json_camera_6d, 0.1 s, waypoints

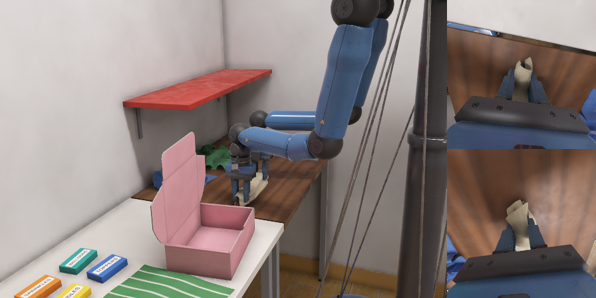R 143 104 1646, 5 95 31, 91 9 -41, 29. L 60 167 1462, 2 97 26, -91 -9 41, 30. Base. Camera 642, -5 -95 -31
{"right": {"position": [0.143, 0.104, 1.646], "rotation": [0.413, -0.299, 0.860, 0.910, 0.087, -0.406], "gripper": 0.029}, "left": {"position": [0.060, 0.167, 1.462], "rotation": [-0.421, 0.242, -0.874, -0.907, -0.089, 0.412], "gripper": 0.030}, "base": [0.000, 0.000, 0.000]}

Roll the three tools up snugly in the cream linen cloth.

{"right": {"position": [0.142, 0.103, 1.645], "rotation": [0.418, -0.298, 0.858, 0.908, 0.099, -0.408], "gripper": 0.019}, "left": {"position": [0.062, 0.167, 1.462], "rotation": [-0.426, 0.249, -0.870, -0.905, -0.101, 0.414], "gripper": 0.021}, "base": [0.000, 0.000, 0.000]}
